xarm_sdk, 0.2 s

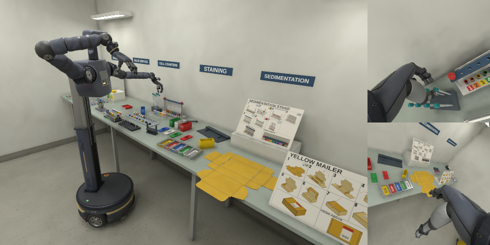R 425 -331 599, 0 0 -100, 100 0 0, 96, tips 15 -12 123, 21 106 124, 4 106 125, -13 107 122, -28 104 102. L 412 730 255, 0 0 -100, -57 -82 0, 22, tips 15 -28 124, 24 -66 126, 6 -65 125, -10 -40 66, -21 -39 59. Base. Camera 886 -1572 777, -8 93 -36, 100 9 2
right.set_servo_cartesian([425.3, -331.2, 599.4, -180.0, 0.0, 90.0])
right.set_gripper_position(850)
right.move_thumb(14.9, -12.1, 123.1)
right.move_index(21.1, 105.7, 124.2)
right.move_middle(4.0, 106.3, 125.3)
right.move_ring(-12.5, 106.7, 121.6)
right.move_little(-28.1, 104.4, 102.2)
left.set_servo_cartesian([412.3, 729.9, 255.3, 179.8, -0.2, -34.8])
left.set_gripper_position(194)
left.move_thumb(15.0, -28.4, 124.3)
left.move_index(23.5, -65.6, 125.6)
left.move_middle(6.1, -64.9, 125.0)
left.move_ring(-9.8, -40.4, 65.9)
left.move_little(-21.5, -39.1, 59.5)
base.move(0.0, 0.0, 0.0)

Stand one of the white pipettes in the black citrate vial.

right.set_servo_cartesian([425.2, -331.0, 599.5, -180.0, 0.0, 90.0])
right.move_thumb(14.9, -12.0, 123.1)
left.set_servo_cartesian([411.4, 729.0, 250.2, 179.8, -0.2, -34.8])
left.set_gripper_position(196)
left.move_thumb(14.9, -28.4, 124.3)
left.move_index(23.8, -65.4, 125.4)
left.move_middle(6.1, -65.1, 125.1)
left.move_ring(-9.8, -40.5, 65.9)
left.move_little(-21.3, -39.1, 59.6)
